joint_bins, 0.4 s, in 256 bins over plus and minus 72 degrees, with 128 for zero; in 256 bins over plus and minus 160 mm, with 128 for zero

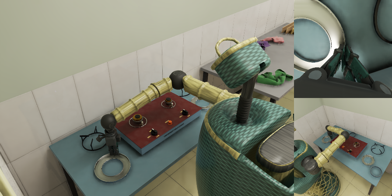R joints 92 -1 78 88 -88 -78 37, 635 292 28, 0 0 -100, 78 -62 0, 5. Torso joints 602. Base. Camera -328 695 1080, 68 -47 -56, -60 -80 -6

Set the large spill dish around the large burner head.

134 129 134 130 133 122 128 0 129 128 128 128
